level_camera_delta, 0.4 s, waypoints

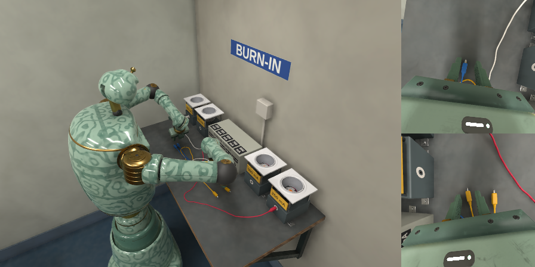R 80 909 821, 34 87 -37, -75 1 -66, 32. L -193 902 1203, -22 86 45, 89 -1 45, 32. Base. Camera 960, -3 59 81, 100 5 0

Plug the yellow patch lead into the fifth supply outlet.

R503524500500501500500 L489529518500500500500 B500500500
